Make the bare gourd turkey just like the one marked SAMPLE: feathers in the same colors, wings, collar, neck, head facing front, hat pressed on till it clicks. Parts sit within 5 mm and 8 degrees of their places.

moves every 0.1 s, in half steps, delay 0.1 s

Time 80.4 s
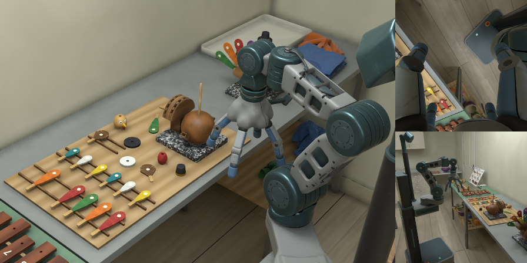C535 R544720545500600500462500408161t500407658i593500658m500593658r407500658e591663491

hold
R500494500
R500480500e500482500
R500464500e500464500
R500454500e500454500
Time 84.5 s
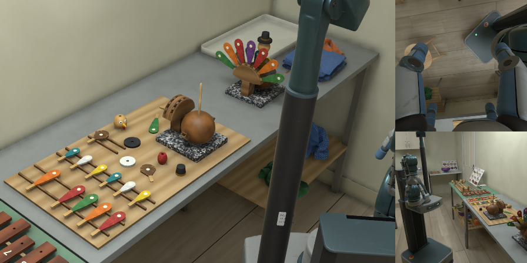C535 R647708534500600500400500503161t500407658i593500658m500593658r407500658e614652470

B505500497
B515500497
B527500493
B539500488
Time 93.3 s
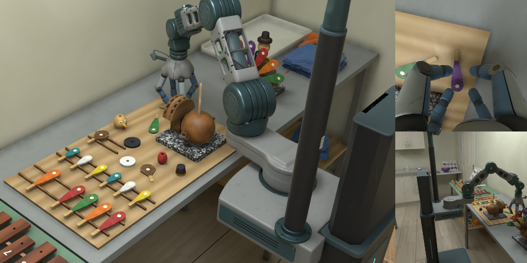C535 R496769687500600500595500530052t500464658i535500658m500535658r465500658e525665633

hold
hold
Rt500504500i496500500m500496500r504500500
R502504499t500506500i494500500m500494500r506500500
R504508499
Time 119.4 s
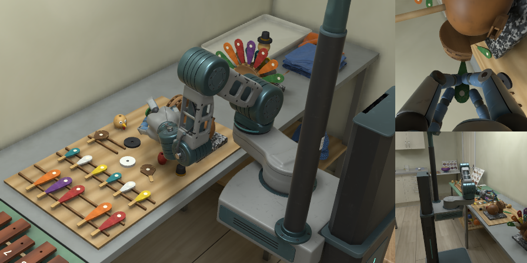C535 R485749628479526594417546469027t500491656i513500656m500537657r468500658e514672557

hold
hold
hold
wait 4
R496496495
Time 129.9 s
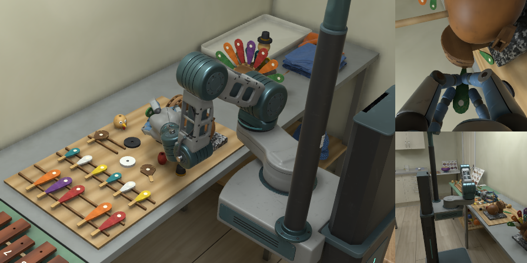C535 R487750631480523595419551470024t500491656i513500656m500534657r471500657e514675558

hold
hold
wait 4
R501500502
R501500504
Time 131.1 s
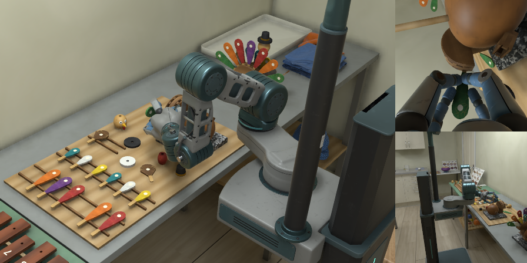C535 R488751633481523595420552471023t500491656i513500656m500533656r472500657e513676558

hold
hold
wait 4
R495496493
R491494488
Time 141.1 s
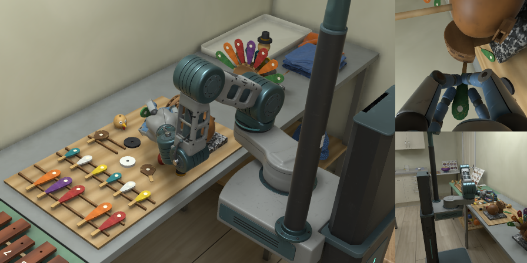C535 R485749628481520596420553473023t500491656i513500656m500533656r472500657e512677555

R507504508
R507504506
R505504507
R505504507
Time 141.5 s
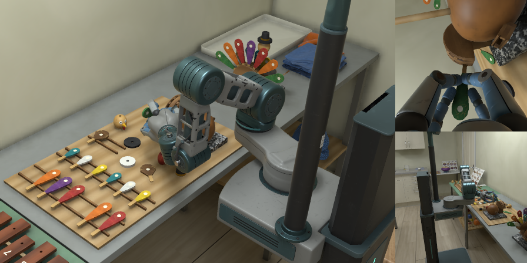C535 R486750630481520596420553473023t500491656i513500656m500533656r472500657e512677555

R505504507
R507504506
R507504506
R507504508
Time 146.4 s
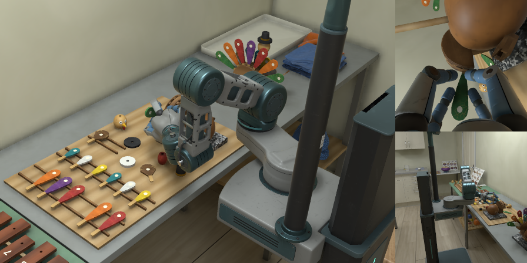C535 R488751633481520596420553473050t500467658i532500658m500536657r465500657e512678556

R507492468498502501500t500496500m500502500
R506488447496502506500i501500500
R499484426488506519500t500501500i499500500e541470485
R489484417476510534500t500502500i498500500
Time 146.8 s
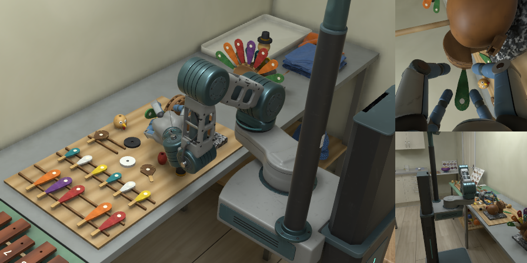C535 R489749624481522596418550472061t500459658i542500657m500539657r461500657e518674552

R472488429469516543500i498500500
R456492450468518546500i498500500
R445496471470520545500
R441500485470522545500
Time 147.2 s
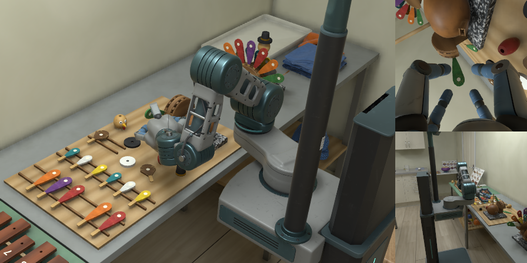C535 R483748610482537591405516475059t500460658i540500657m500539657r461500657e521667557

R440502499469524543500t500501500
R439504507469524543500i499500500
R444504516470524541500
R447504524470526541500
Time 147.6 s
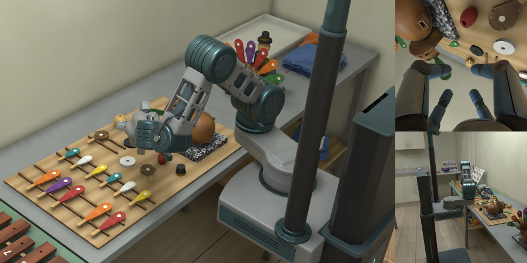C535 R470749610485552584402481494059t500461658i539500657m500539657r461500657e517665565

R452506530469530539500
R457508535469532539500
R461508540471532536500
R466506542470534534500
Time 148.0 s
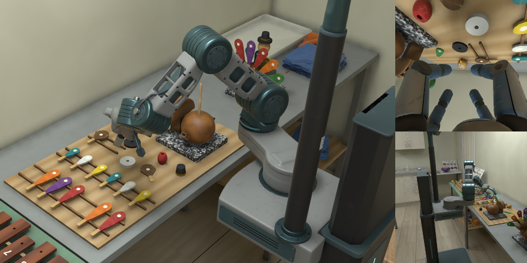C535 R460751616487565575413457522058t500461658i539500657m500539657r461500657e516664576

R472506544470536534500
R477508549471538532500
R485508552472538529500
R490508555472540529500
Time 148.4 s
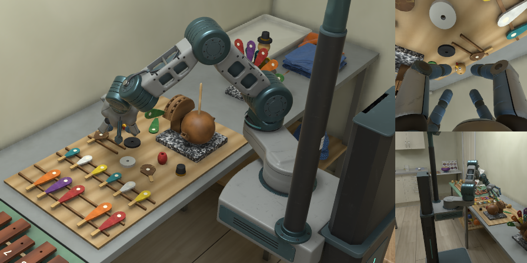C535 R455753625489577563435446554058t500461658i539500657m500539657r461500657e516664587

R497506556472542527500
R502506557471544525500e521508558
R509508559472544523500e523510558
R518510560473546520500e522506556
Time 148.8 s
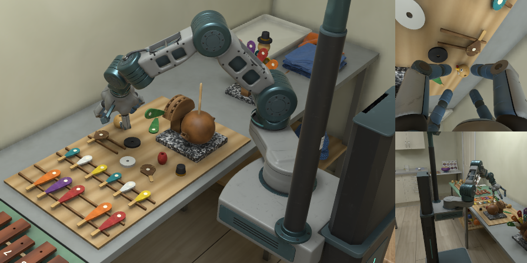C535 R454754637491587549468451581058t500461658i539500657m500539657r461500657e520665599

R521510558473546520500e522502556
R526508559473548518500
R533508560474548516500
R537510561475548513500
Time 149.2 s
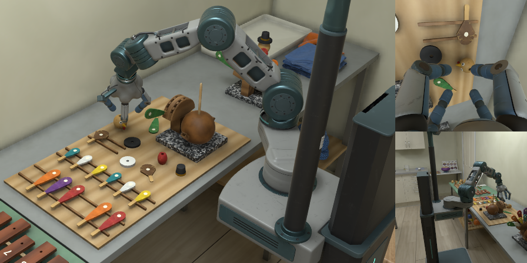C535 R459756649494594534505466594058t500461658i539500657m500539657r461500657e525666610

R540512558474550510500
R545514554473552508500
R548516551475552507500
R549518546476552504500
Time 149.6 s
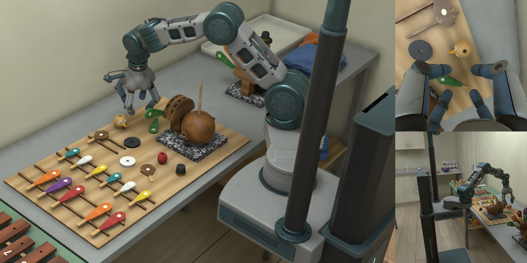C535 R466759659497598520538483591058t500461658i539500657m500539657r461500657e528667619

R545524537477552502500
R539528526479550501500
R528532513483536500500
R516532503491518499500
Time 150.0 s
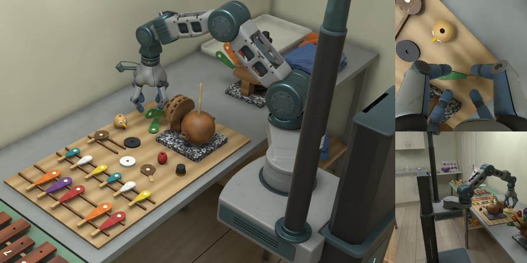C535 R477765667500600503572498569058t500461658i539500657m500539657r461500657e532671631

R506522498
hold
hold
R500500500498500501500
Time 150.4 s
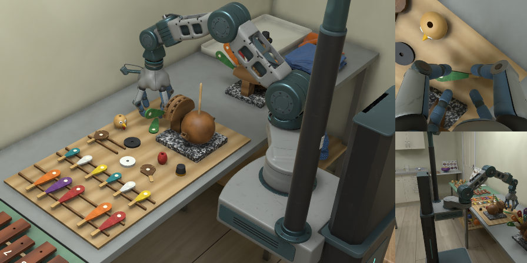C535 R478768667501600501575499566058t500461658i539500657m500539657r461500657e532672631

hold
hold
hold
R499502498t500505500i490500500m500490500r510500500
R501506497
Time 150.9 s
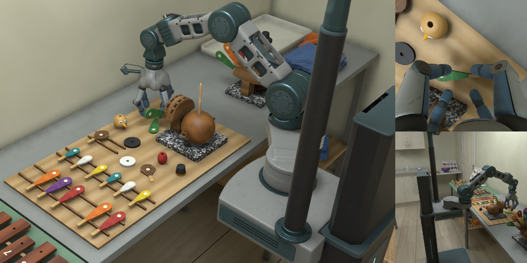C535 R478768667500600500575500566058t500462658i539500657m500539657r461500657e532672632

R502510495502502499500t500505500i496500500m500495500r505500500
R505510496t500505500i496500500m500496500r504500500e505504496
R503510497t500505500e508508497
R503510497t500503499i495500499m500495499r505500499
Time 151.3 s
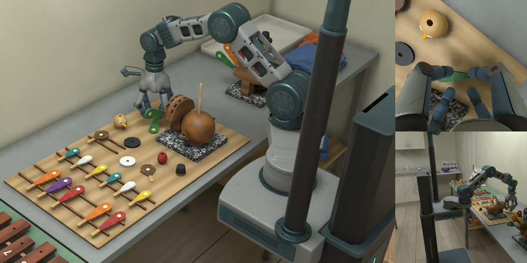C535 R478770666501600501576499565043t500468658i531500657m500530657r469500657e533673631

R502510495t500501500i499500500m500499500r501500500
R502510495501500502500t500504499i494500498m500494498r506500498
R502510495t500499500i501500500m500501500r499500500
R503510497t500503498i495500498m500495498r506500498
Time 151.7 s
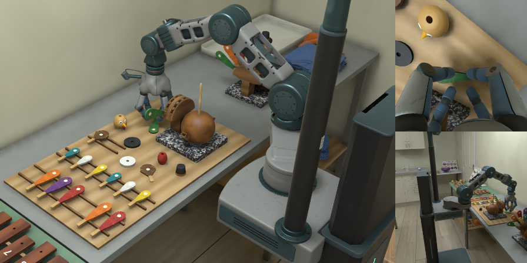C535 R479773665500600501576499565036t500472657i527500656m500526657r473500657e533673631

R502510495t500499500i502500501m500503501r498500501
R505510496t500500501i502500501m500502501r498500501
R503510497
R501512497
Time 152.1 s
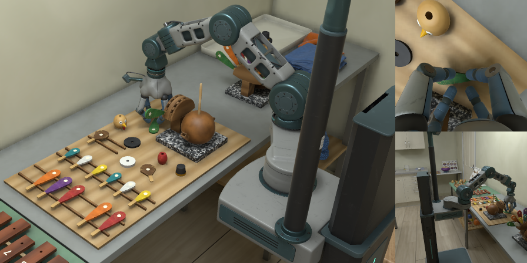C535 R480775665500600501576500565036t500472657i527500657m500527657r474500657e533674631

R499512498
R499512498
R500512500
R500510500
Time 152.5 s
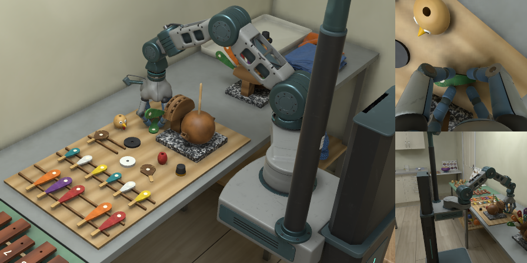C535 R480777664500600501576500565038t500471658i528500657m500528657r472500657e532675631

R500506500
R500500500
hold
hold
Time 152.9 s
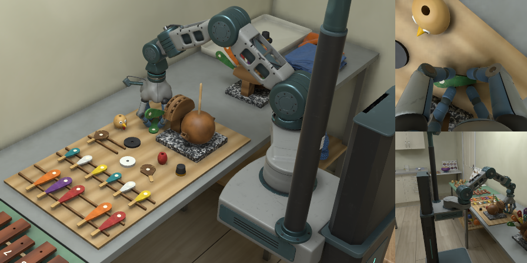C535 R480778664500600501576500565038t500471658i528500657m500528657r472500657e532675631

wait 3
Rt500505500i496500500m500495500r504500500
hold
Rt500506500i496500500r504500500
Rt500506499i496500500m500495500r505500500
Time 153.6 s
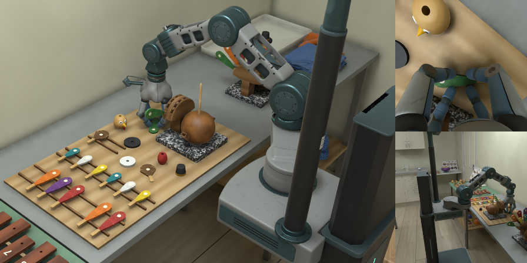C535 R480777664500600501576500565032t500474658i525500657m500524657r473500658e532675631

Rt500507499i496500500m500495500r501500499
Rt500502499i496500500r501500499
Ri496500500m500495500
Ri496500500m500495500
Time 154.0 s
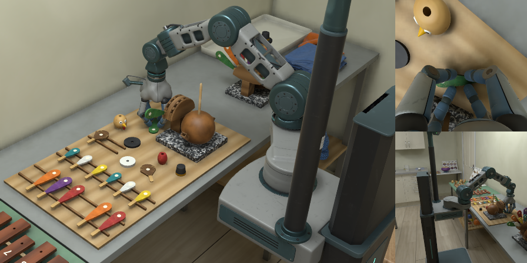C535 R480777664500600501576500565025t500476658i521500657m500520657r472500658e532675631

R500502500i496500500m500495500
Ri496500501m500494500r501500500
Ri495500500m500494499
Ri495500500m500493499
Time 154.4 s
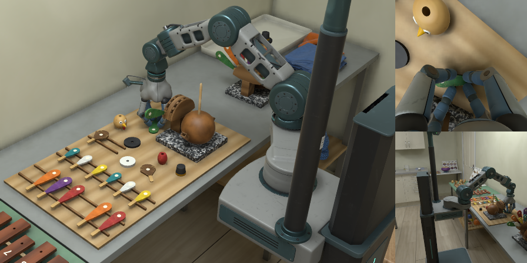C535 R480777664500600501576500565023t500475658i517500658m500517659r473500658e532675631

R499504498500500500500i498500499m500496498
Rt500506498i492500496m500490495r508500497
Rt500506500i488500494m500486493r503500501
Rt500504501m500490495
Rt500504501r503500500
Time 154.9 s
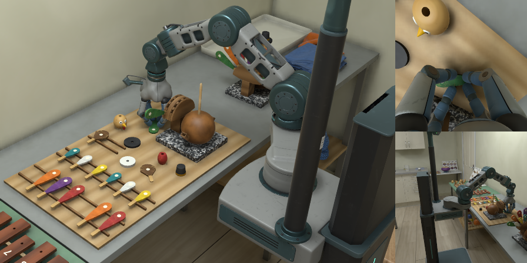C535 R480777664500600501576500565022t500476659i516500658m500517659r473500659e532674631

Rt500506500i492500496
Rt500508498r504500499
Rt500511496
Rt500512495m500494497
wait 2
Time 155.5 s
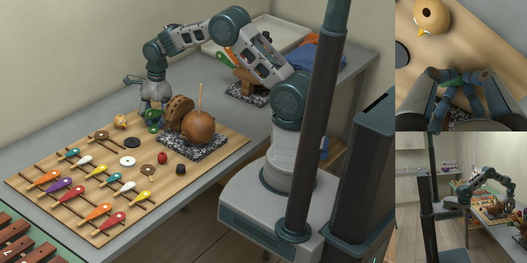C535 R480777664499600501576500565022t500477660i516500658m500517659r473500659e533674631

hold
R499486498502496499500
R496466495502490499500m500495497r503500499
R478458480500472500500t500510496i494500497
R459466464499454498500t500507497m500494497r507500497
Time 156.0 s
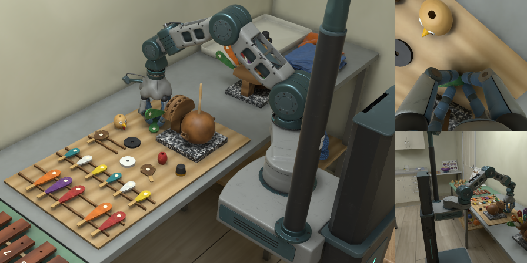C535 R479772663499600502572499569019t500480659i514500657m500518659r470500660e533672629

R442474447499444498500i497501498r509500497
R433476433500442500500
R431476423500444500500
R429480417499446498500e458506462
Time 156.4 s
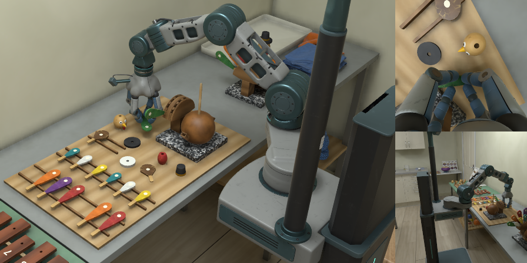C535 R468767653499600501544499590019t500480659i514500657m500518659r470500660e528671625

R432482414499446498500e460508461
R437484410500446500500e462506459
R441484409500448500500
R444486405500448500500
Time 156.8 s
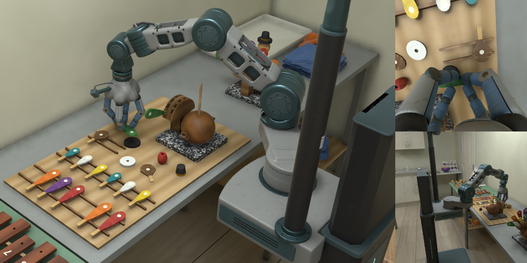C535 R453763632500600501500499600019t500480659i514500657m500518659r470500660e517672614

R450486403500448500500
R455488401498446501500
R459488398498446501500
R462492397500446500500
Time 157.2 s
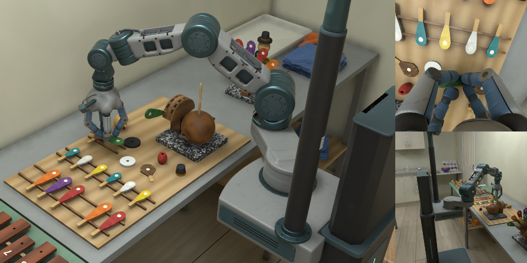C535 R443760612499600500461500592019t500480659i514500657m500518659r470500660e510672604

R468494395500446500500e471510451
R474496393500444500500e478512451
R481498394500444500500
R485502395500444500500
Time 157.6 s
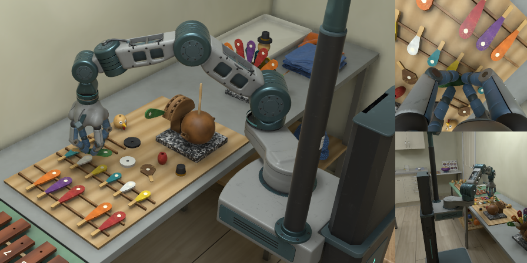C535 R436759589499600500428499569019t500480659i514500657m500518659r470500660e505674593

R490506397498444501500
R496510401498444501500
R503518409500444500500
R508528416500444500500
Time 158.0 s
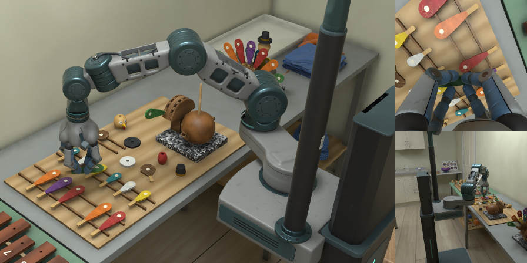C535 R435760567499600500406500534019t500480659i514500657m500518659r470500660e502675583

R509544433500444500500
R509558450500448500500e492530473
R505560473498466501500
R503548490498486501500
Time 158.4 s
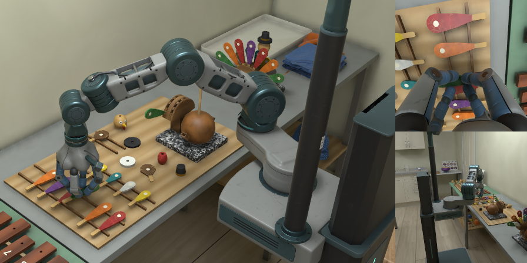C535 R437771554500600500400500495019t500480659i514500657m500518659r470500660e500680577

R500526500
R500510500500500500500
hold
Rr506500498
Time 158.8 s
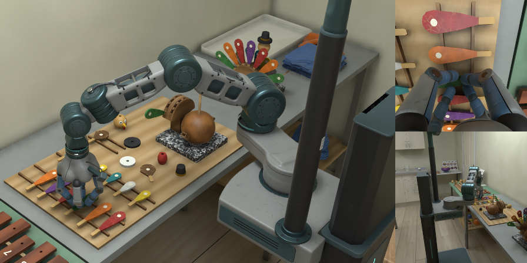C535 R437775554500600500400500492019t500480659i511500655m500517658r470500660e499681576

Rt500507497
Rt500508497
R501504497
R503504497500502500500t500508496
R502504495500504500500
hold
R503504497
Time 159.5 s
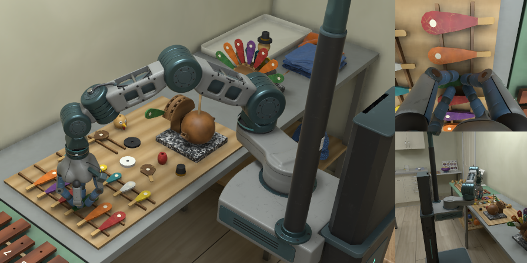C535 R437775553499600500400499494018t500480659i511500655m500517658r470500660e500681576

hold
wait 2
Rt500504498m500497499r503500499
R502504499499502498500t500501500m500501500r500500501
Rt500498500i502500500m500502500r498500500
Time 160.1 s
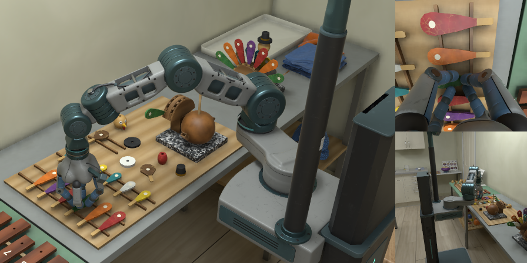C535 R437775553499600500400499494018t500480659i511500655m500517658r470500660e500681576

R502502499t500495500i505500500m500505500r495500500
R502496499t500488499i514500501m500513499r490500498
R502488499t500479499i526500502m500523499r479500497
R501472502498504501500t500478499i529500502m500525499r477500497
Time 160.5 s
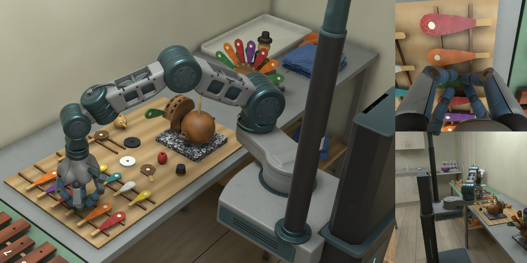C535 R437774553500600500400500494033t500473658i519500656m500524658r464500659e500681576

R501462504495510504500m500518500r489500499
R505472507488524507500t500493500i513500501r501500500
R505486509483540511500i506500500
R507496512480548509500
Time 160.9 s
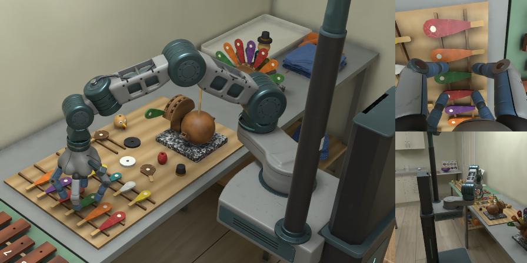C535 R438769554496600494400496507073t500454658i544500658m500545658r450500658e504676581

R508498510477548508500
R509498512475548507500
R509498512473548508500e535496538
R509496514472548506500
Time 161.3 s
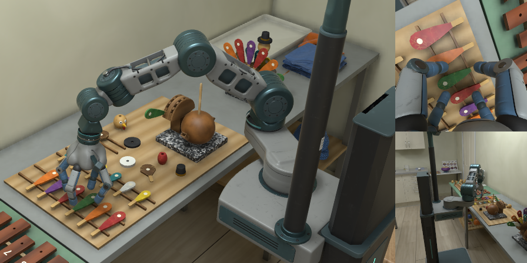C535 R439768555486597482410495543073t500454658i546500657m500546658r453500658e511674588

R509494514472546504500
R507496512470544500500
R507492512468544499500
R509490514468544499500
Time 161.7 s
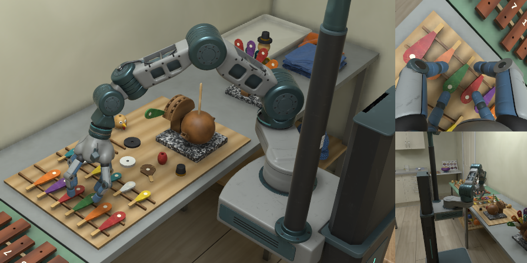C535 R440767558475592469429505571073t500454658i546500657m500546658r454500658e517672594

R509490512467544497500
R508490510466542495500
R506492511464540494500
R506496511464538494500
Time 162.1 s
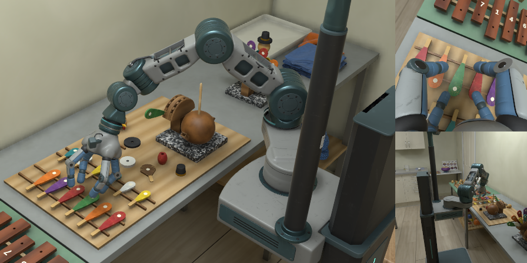C535 R442764559466583457456526586073t500454658i546500657m500546658r454500658e522671600

R505504509466536493500
R504518505475524494500
R503528501486512497500
R500522500
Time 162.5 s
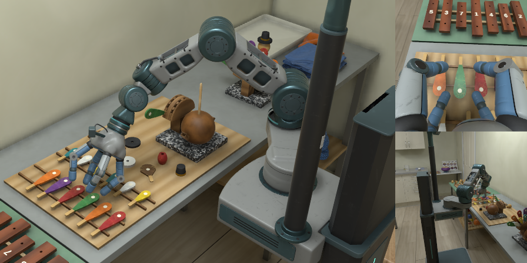C535 R442766561459575448476546586073t500454658i546500657m500546658r454500658e522673603

hold
R500500500500500500500
hold
hold
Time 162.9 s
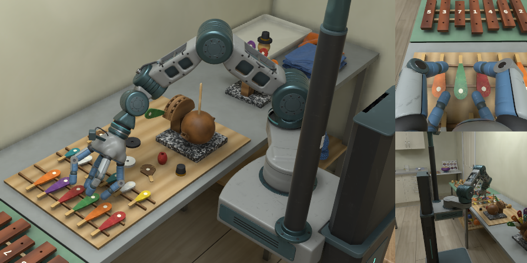C535 R442768561458574448478547585073t500454658i546500657m500546658r454500658e522674603

R503514501t500506500i495500500m500495500r505500500
R503530503e495520504
R503530503t500506500i495500500m500495500r506500500e492520503
R501520502t500506500i495500500m500495500r506500500e494514502
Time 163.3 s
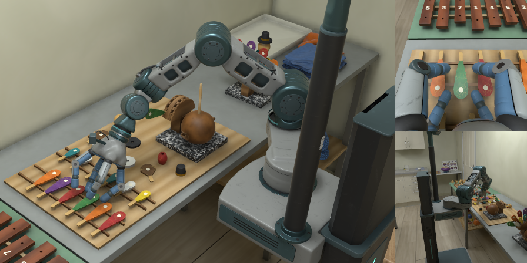C535 R443773561459575448478547585063t500459658i542500657m500541658r458500658e521677604

R500510500t500506500i495500500m500495500r505500500e496506501
Rt500506500i495500500m500495500r505500500e498504501
Rt500506500i495500500m500495500r505500500
Rt500506500i495500500m500495500r505500500
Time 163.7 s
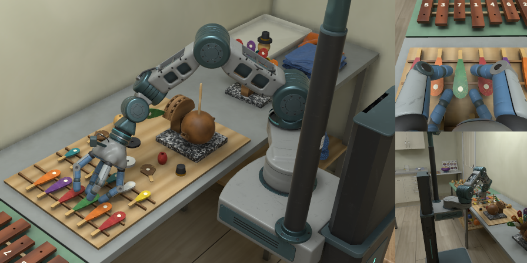C535 R443774561458574448478547585051t500466658i536500657m500536657r464500657e520677604

Rt500506500i495500500m500495500r505500500
Rt500506500i495500500m500495500r505500500
Rt500506500i495500500m500501500r499500500
Rt500506500i495500500r499500500
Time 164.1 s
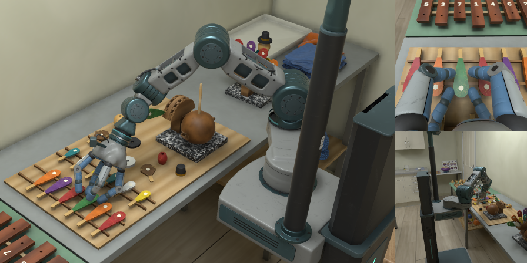C535 R443774561458574448478547585040t500474658i531500657m500533658r467500658e520678604

Rt500506499i495500500
Rt500506500i495500500
Rt500505500i495500500
Rt500505500i495500500
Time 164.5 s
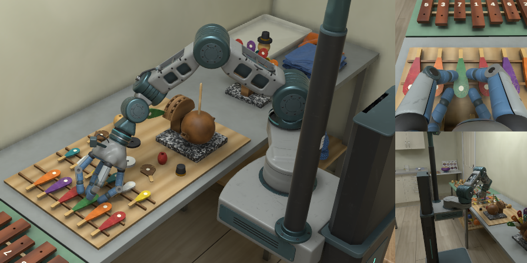C535 R443774561458574448477547585035t500481658i525500657m500534658r466500658e520677604

Rt500505500i495500500
Rt500505500i495500500
Rt500505500i495500500
Rt500505500i495500500
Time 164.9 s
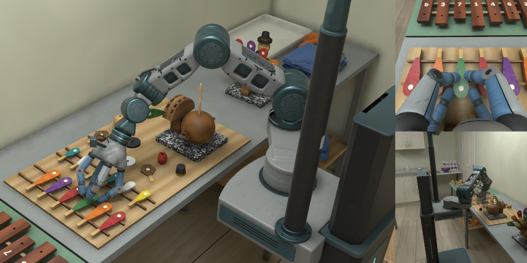C535 R443774561458574448477547585029t500487658i520500657m500534658r466500658e520677604

Rt500505500i495500500
Rt500505500i495500500
Rt500505500i495500500
Ri495500500
